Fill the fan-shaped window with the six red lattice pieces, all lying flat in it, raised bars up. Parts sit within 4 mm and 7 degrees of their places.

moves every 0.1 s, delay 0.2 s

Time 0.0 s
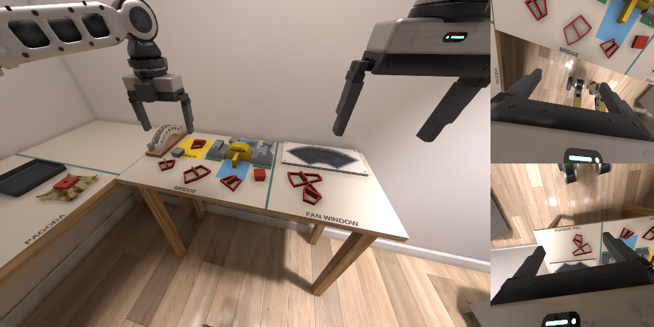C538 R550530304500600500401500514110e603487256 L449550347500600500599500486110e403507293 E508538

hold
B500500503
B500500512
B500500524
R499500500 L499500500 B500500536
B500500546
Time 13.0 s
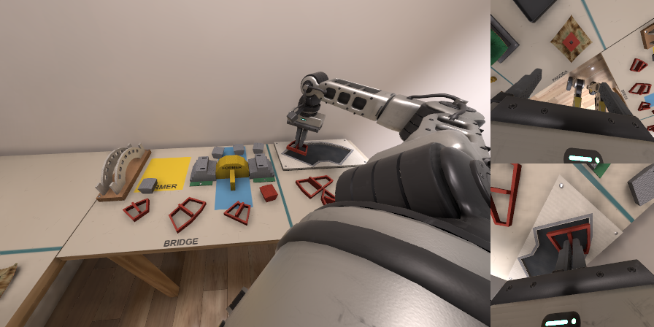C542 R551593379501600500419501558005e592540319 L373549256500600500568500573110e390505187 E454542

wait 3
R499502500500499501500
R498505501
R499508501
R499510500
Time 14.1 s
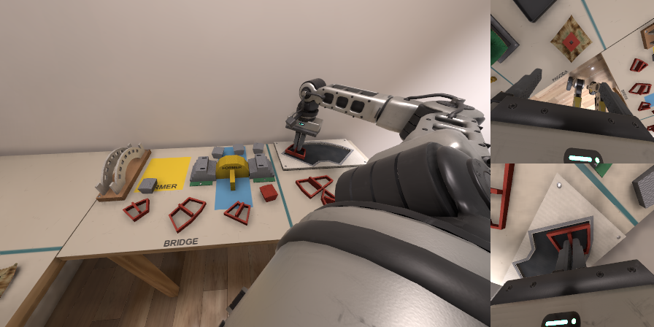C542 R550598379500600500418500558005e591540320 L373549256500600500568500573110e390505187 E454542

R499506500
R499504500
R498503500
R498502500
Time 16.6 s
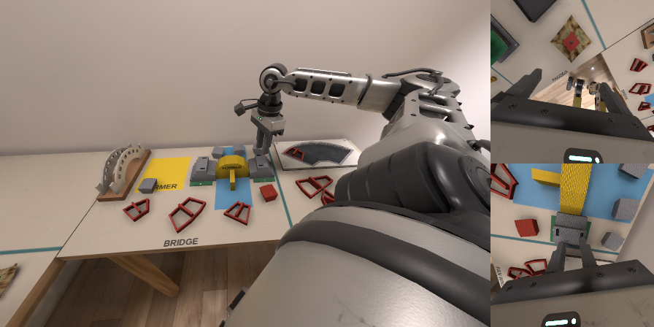C542 R507584355491600497462499593027e579529331 L373549256500600500568500573110e390505187 E454542

R443499470499523505500
R443500470499524505500
R443499470500524505500e450480515
R444499470500524505500e445478511
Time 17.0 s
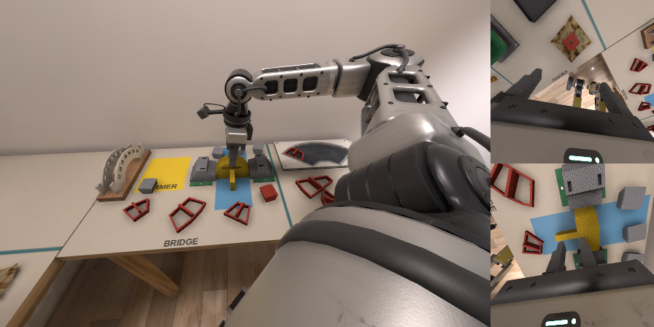C542 R483584341485599500497499600027e563521339 L373549256500600500568500573110e390505187 E454542

R444500470500524504500
R444500471501523504500
R444499471502523505500
R444498471502523505500e436488490
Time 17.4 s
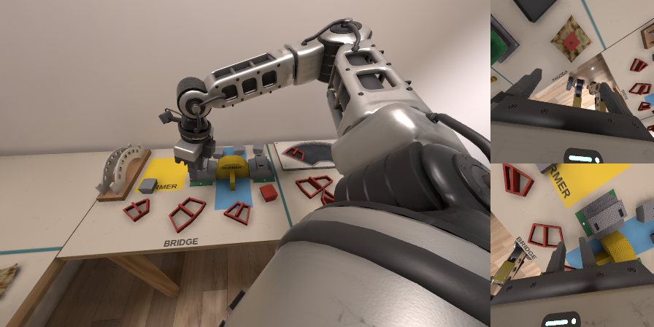C542 R459584328481598507531499595027e537512342 L373549256500600500568500573110e390505187 E454542

R445499470501521504500e435490483
R447500471501517503500e439494479
R458505477501512502500
R470511484501506502500
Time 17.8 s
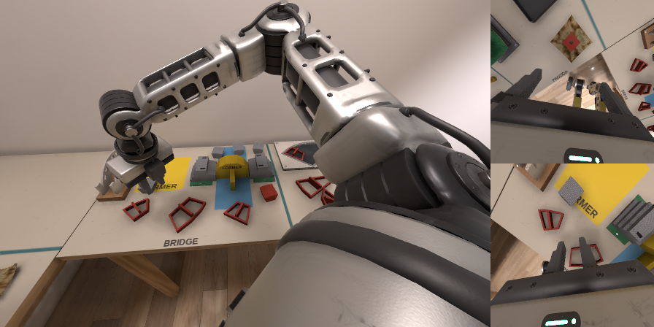C542 R435583315479597516559499581027e509508335 L373549256500600500568500573110e391505187 E454542

R484515492500502501500
R495514498
R500509501
R501505501
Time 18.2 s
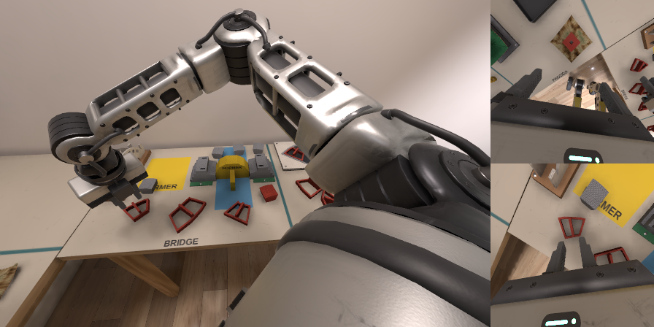C542 R427589310479596517563500578027e499512331 L373549256500600500568500573110e391505187 E454542

hold
R500500500
hold
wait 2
R497510503500501500500
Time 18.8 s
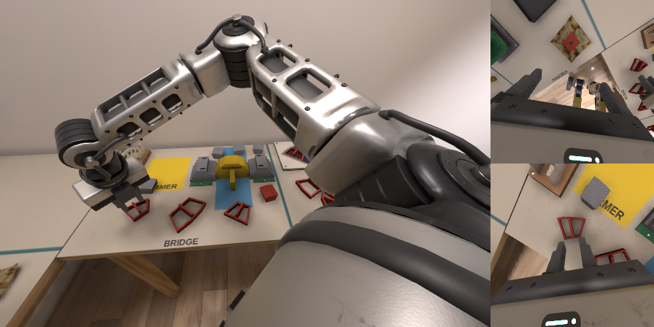C542 R427590310479596517563500578027e498512332 L373549256500600500568500573110e390505187 E454542

R494520506501501501500
R495527506
R497526503
R499518501
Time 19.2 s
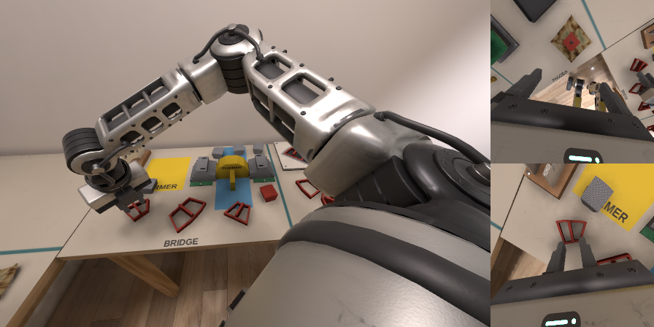C542 R425597312479596518564500577027e496516331 L373549256500600500568500573110e391505187 E454542

R500509500
R500503500
hold
hold
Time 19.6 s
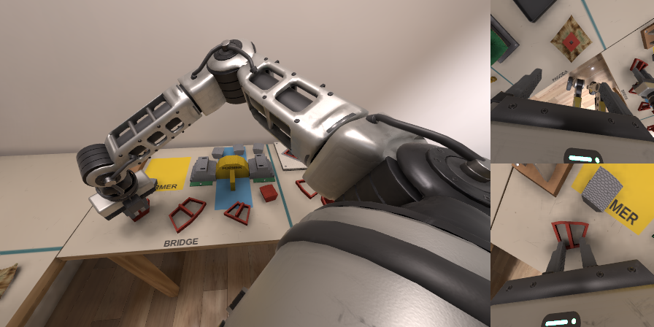C542 R425603312479596518564500577027e495520331 L373549256500600500568500573110e390505187 E454542

R500500500500501500473
hold
hold
hold
R500498500
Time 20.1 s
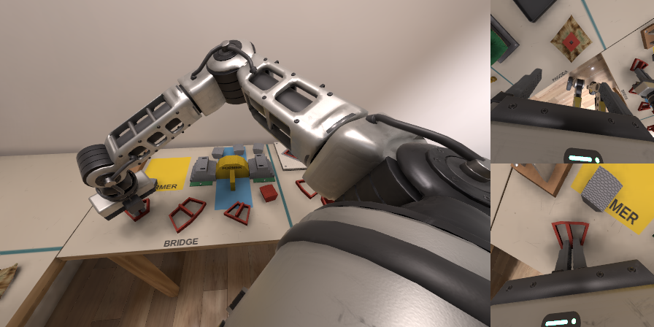C542 R425603312479596518564500577005e495520331 L373549256500600500568500573110e390505187 E454542

R500489500
R502478501
R511465506e517477504
R521456512
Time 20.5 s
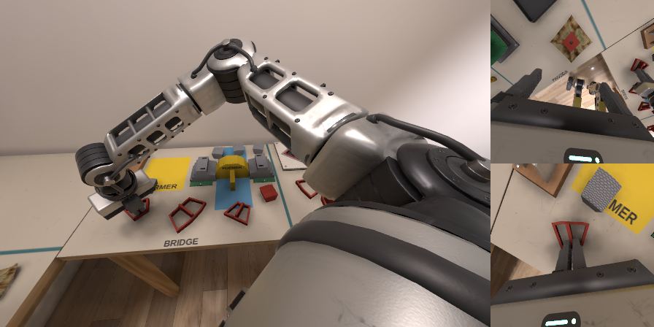C542 R425599312478596518564500577005e497517332 L373549256500600500568500573110e391505187 E454542

R535461518
R546473524499502499500
R552485528499503499500
R554493529500503499500
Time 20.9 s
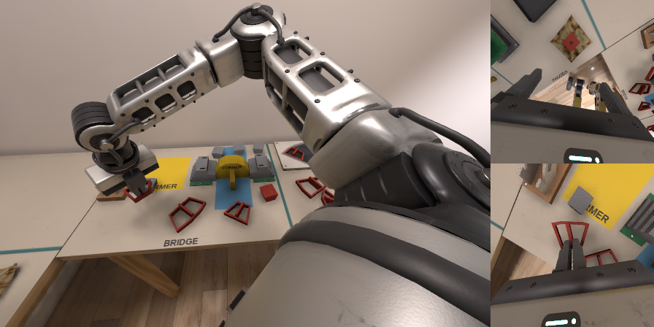C542 R436583318478596518564500576005e514507337 L373548256500600500568500573110e391505187 E454542

R555498529e562503508
R556500529500502500500
R555500528500503500500
R555501529500503499500
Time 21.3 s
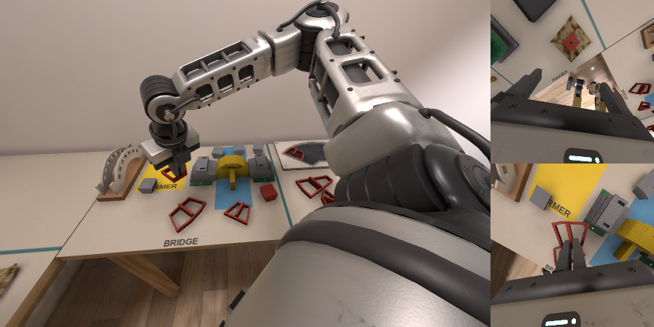C542 R460579331479596519567500574005e542509341 L373549256500600500568500573110e391505187 E454542

R555501529500503499500
R555501529
R555500529500502499500
R555500529500503499500
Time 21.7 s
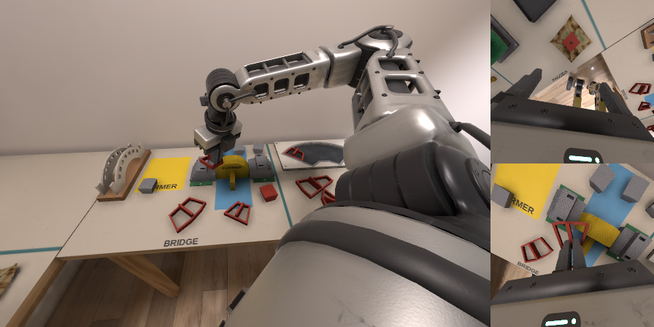C542 R484580344480596519570501571005e570521336 L373549256500600500568500573110e390505187 E454542

R555500530501503499500
R556501530501503499500
R556500530500503500500
R556500530500503500500
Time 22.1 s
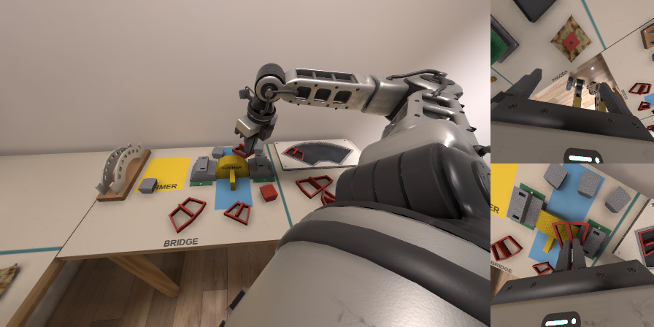C542 R507580356481596520573500569005e589537323 L373549256500600500568500573110e390505187 E454542

R555500530500503499500e516521476
R555500530501503499500e510518481
R555500530501503499500e507514485
R556500529500502499500e505507490
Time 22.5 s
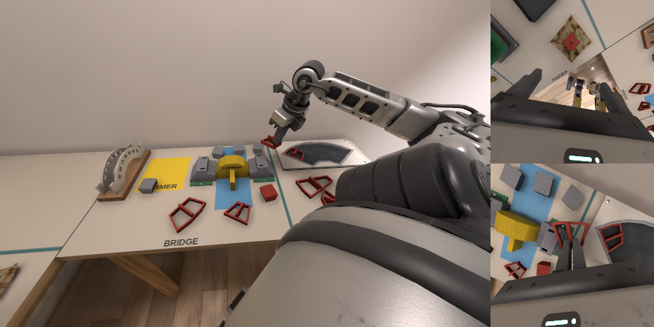C542 R532580369481596521575501566005e596546312 L373549256500600500568500573110e390505187 E454542

R555503529500502499500e503503494
R551508527500502499500e502502496
R535521519501502500500e502502496
R517532510e502504495
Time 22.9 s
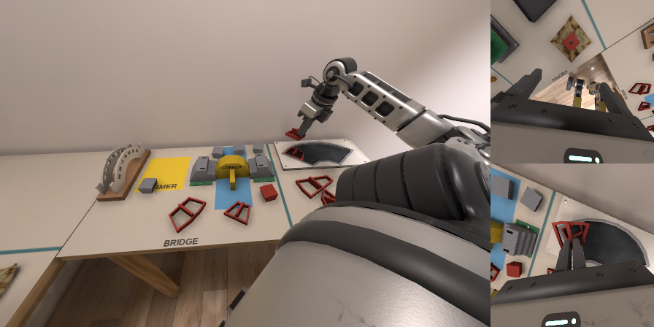C542 R555581381482596521577501563005e598549309 L373549256500600500568500573110e390505187 E454542

R505529504e501504496
R501519502e500503498
R500510501
R500505500
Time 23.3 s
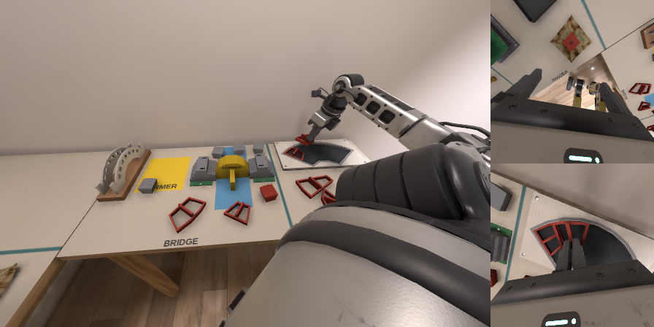C542 R562592385482596522578500562005e598551307 L373549256500600500568500573110e390505187 E454542

hold
hold
hold
hold
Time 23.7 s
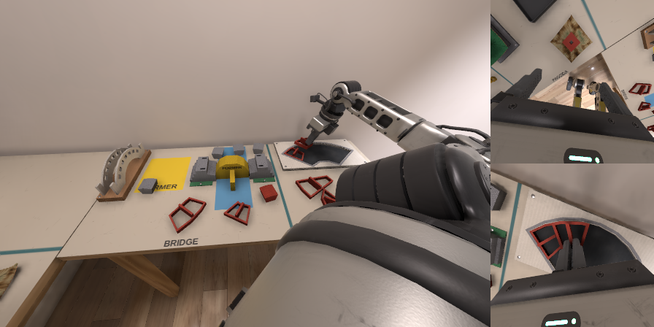C542 R563594385482596522578500562005e599551306 L373549256500600500568500573110e390505187 E454542

hold
R500503500
R500505500
R500507500
R500507500
R500507500
R500507500
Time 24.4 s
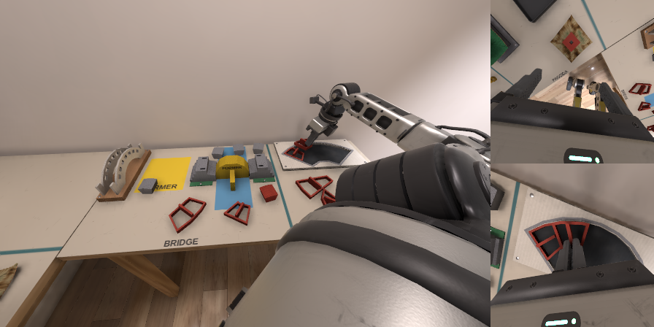C542 R562597385482596522578500562005e599551306 L373549256500600500568500573110e390505187 E454542

R500507500
R500507500
R500506500
R499504500
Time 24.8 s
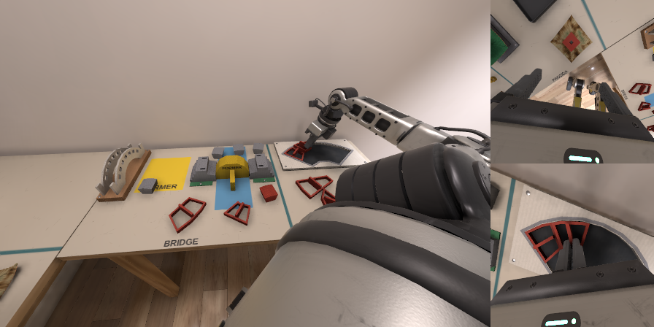C542 R562600385482596522578500562005e599551306 L373549256500600500568500573110e390505187 E454542

R498503500
R497502500
hold
R499501500
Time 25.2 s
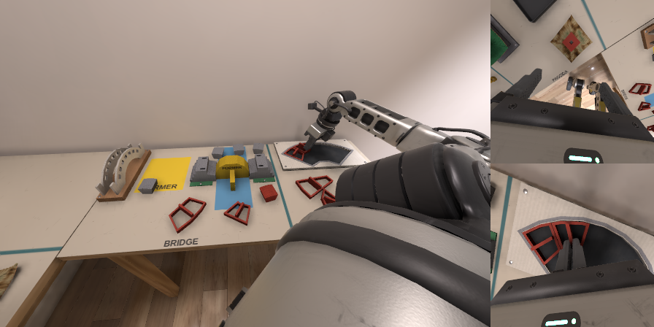C542 R562602385482596522578500562005e599551306 L373549256500600500568500573110e390505187 E454542

hold
hold
R500500500499500500522
hold
hold
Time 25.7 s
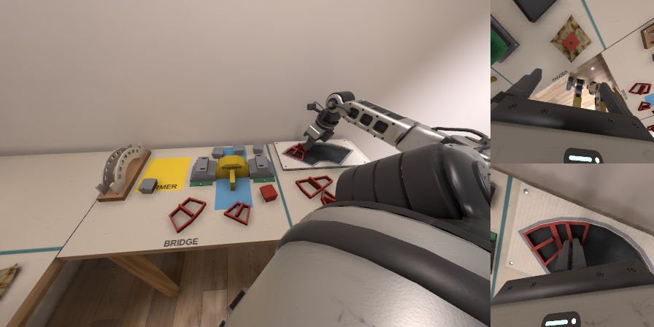C542 R562602385482596522578500562007e599551307 L373549256500600500568500573110e390505187 E454542

hold
R500499500
R500491500
R500481496e501502498
R501472482499498498500e504505491
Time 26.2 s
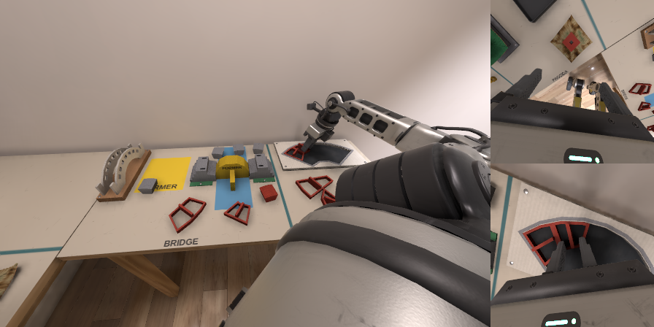C542 R562600385482596521578500562027e599550307 L373549256500600500568500573110e390505187 E454542

R503468467498495497500e507506483
R504475453496492496500e509507476
R505487444494489495500e511506470
R506494439493487494500e515492466
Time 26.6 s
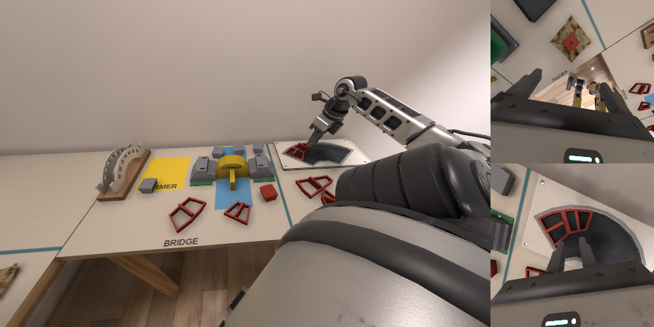C542 R563588372485597518574499568027e601553300 L373549256500600500568500573110e390505187 E454542

R506495438493486493500e517479463
R506495438493486492500e516470461
R506495438493487493500e512469460
R505496440494488494500e509473456
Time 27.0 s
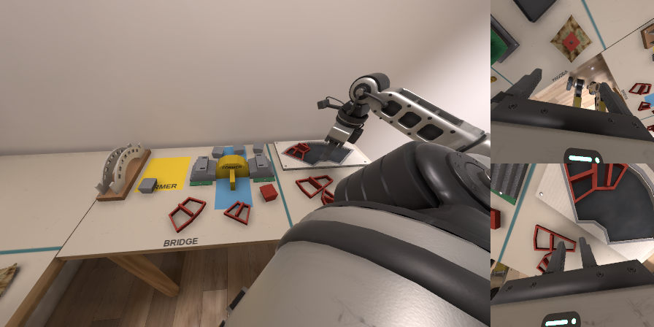C542 R565585346493600507559499581027e608546284 L373548256500600500568500573110e390505187 E454542

R505497445496491495500e504479456
R503502460497494497500e501488465
R501508476e500475478
R500512486e497449488
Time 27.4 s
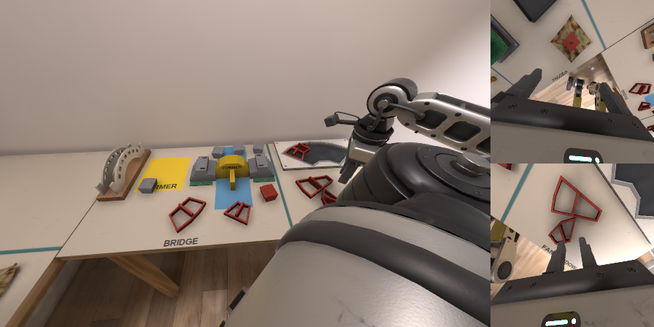C542 R567584324500600501547499588027e610537266 L373549256500600500568500573110e391505187 E454542

R500512492499500499500e497450497
R501510497e496466503
R501507499e498483501
R501503500
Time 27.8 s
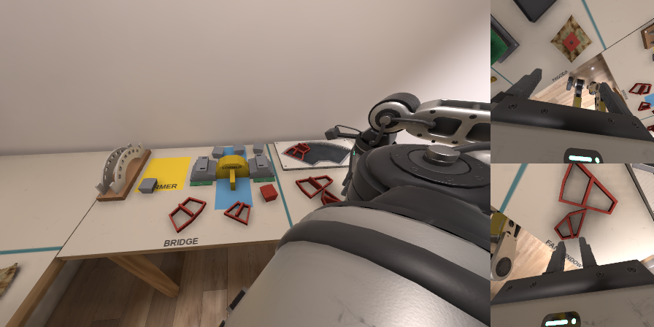C542 R568589320501600499547500588027e609519264 L373549256500600500568500573110e391505187 E454542

R500501500
hold
hold
hold
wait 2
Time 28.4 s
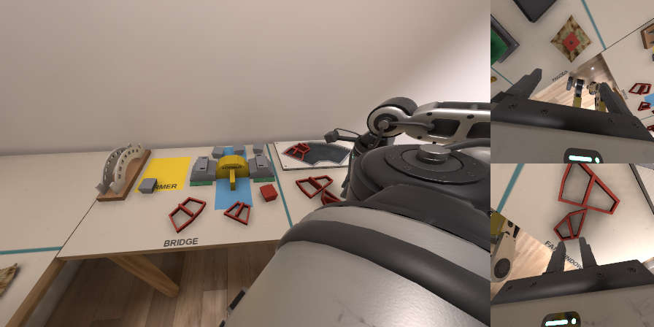C542 R568590320501600499547500588027e609518264 L373549256500600500568500573110e391505187 E454542

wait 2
R496510501500499501500
R492520503501499501500
R493526504
R496526502
R498518501
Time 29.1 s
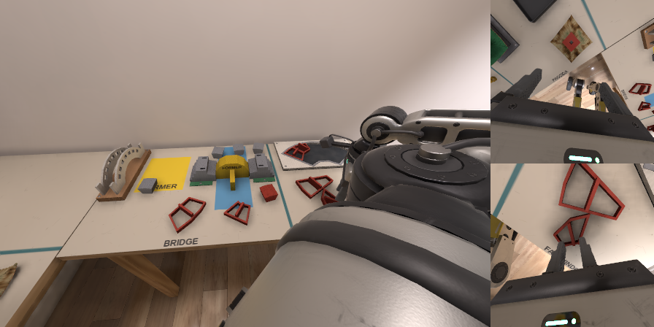C542 R565597321500600500546500589027e610519268 L373549256500600500568500573110e391505187 E454542

R499509500
hold
hold
hold
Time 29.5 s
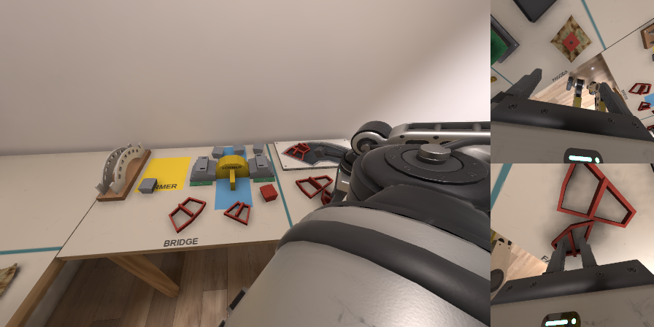C542 R565603321500600500546500589027e610520271 L373549256500600500568500573110e390505187 E454542

R501500500500500500473
hold
R500500500
hold
R500495500
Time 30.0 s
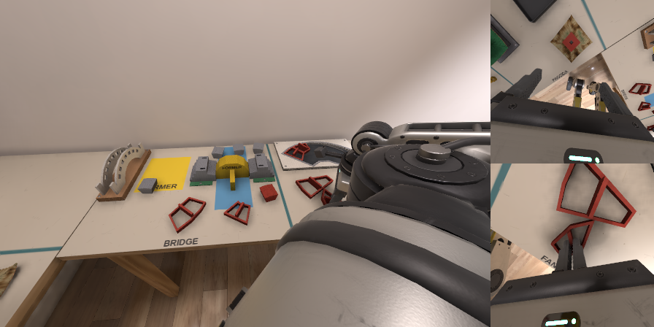C542 R565603321500600500546500589005e610520271 L373549256500600500568500573110e390505187 E454542

R500486500e500500493
R500473506500501500500e500499494
R500461518500503500500e500497503
R499464533500506500500
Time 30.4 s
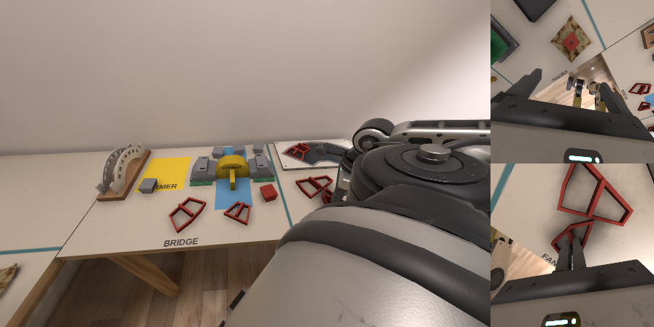C542 R565598321500600500546500589005e610520269 L373549256500600500568500573110e390505187 E454542

R499479548499510500500
R499493558500514501500
R499501561500518500500
R499503560501518500500e488511549
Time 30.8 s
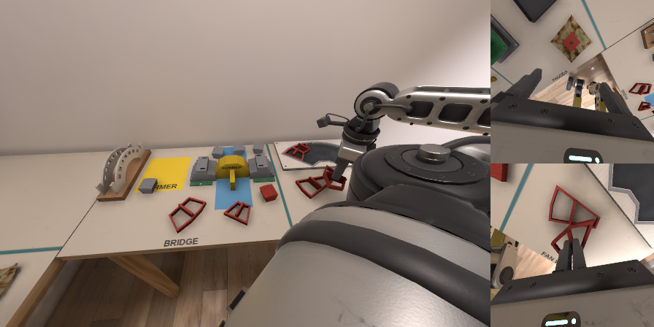C542 R565586338500600499556501583005e608520284 L373549256500600500568500573110e390505187 E454542

R499504560501516500500
R499507553501512500500
R500512541501507499500
R501515526501504499500
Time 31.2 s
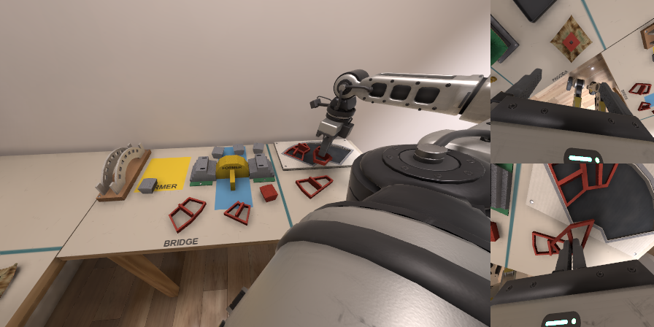C542 R564587363499600499575501566005e602524305 L373549256500600500568500573110e390505187 E454542

R501516512
R500513503
R500507500
hold
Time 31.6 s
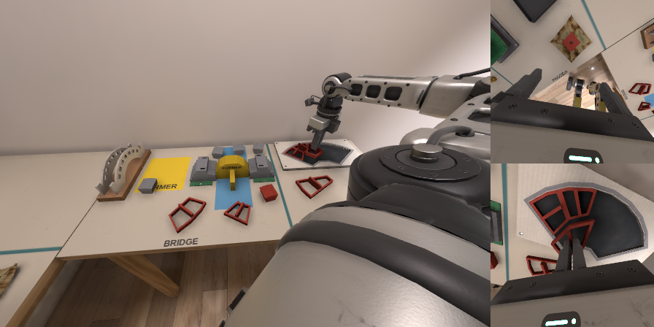C542 R564593373500600500578500562005e598526311 L373549256500600500568500573110e390505187 E454542

hold
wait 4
R500503500
R499505499
R499507499
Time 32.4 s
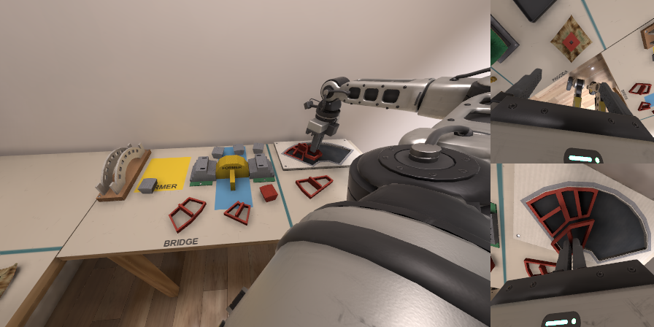C542 R564595373500600500578500562005e598526311 L373549256500600500568500573110e390505187 E454542

R500507500
R500507500
R500507500
R500507500
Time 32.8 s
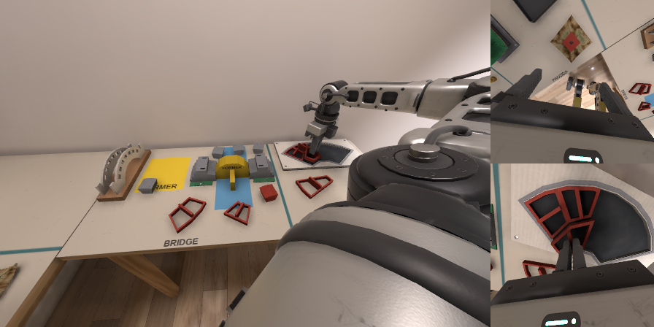C542 R564598373500600500578500562005e598526311 L373549256500600500568500573110e390505187 E454542

R500506500
R500505500
R500505500
R499503500
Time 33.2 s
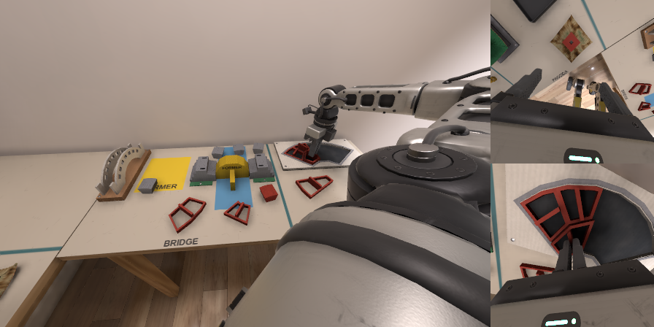C542 R564600372500600500578500562005e598526312 L373549256500600500568500573110e390505187 E454542

R499502500
R499501500
R499501500
R500501500
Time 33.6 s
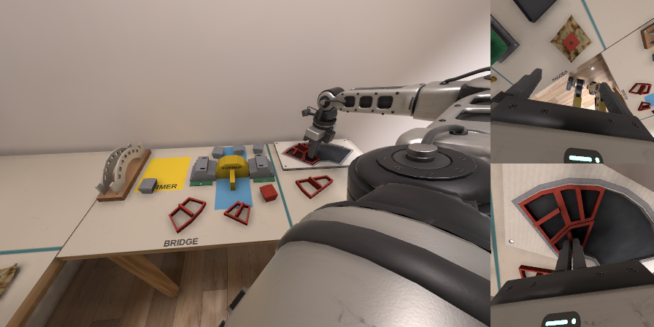C542 R563602372500600500578500562005e598526312 L373549256500600500568500573110e390505187 E454542

hold
hold
R500500500500500500522
hold
R500500500
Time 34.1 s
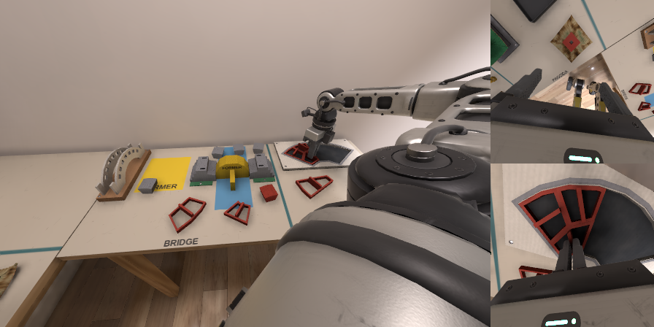C542 R563602372500600500578500562010e597526312 L373549256500600500568500573110e391505187 E454542

hold
R500495500
R500487499
R499477490e507499489
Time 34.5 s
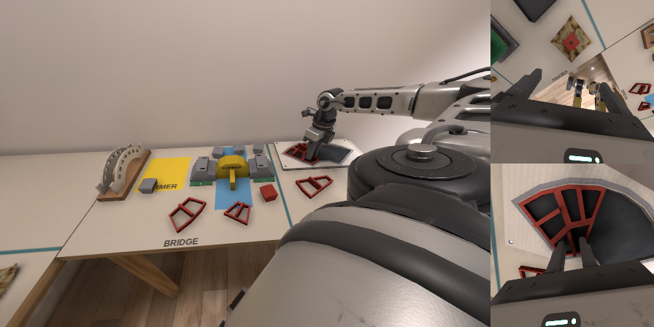C542 R563601372500600500578500562027e598526312 L373549256500600500568500573110e390505187 E454542

R497468477500502500500
R495468463500504500500
R494476452500506499500
R493485447500506500500e514493463
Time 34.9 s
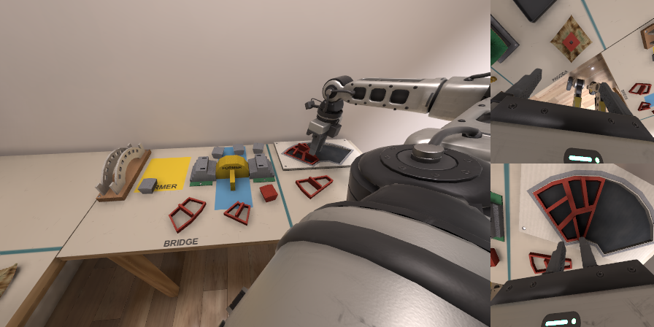C542 R562589363500600501580500560027e602524304 L373549256500600500568500573110e390505187 E454542

R493490446499505500500
R494497454499504500500
R496507468
R498514482499501501500
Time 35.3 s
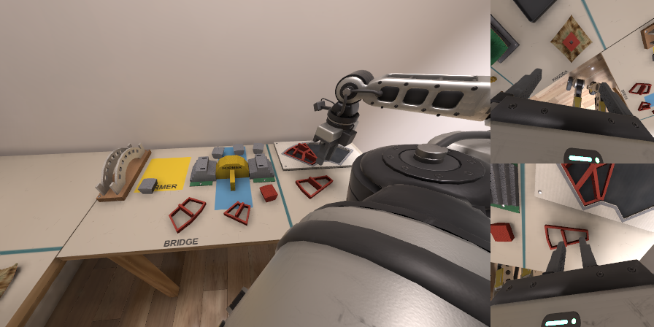C542 R560585341501600501584499554027e608520288 L373549256500600500568500573110e390505187 E454542

R499514493
R499510499
R500505501
R501502500
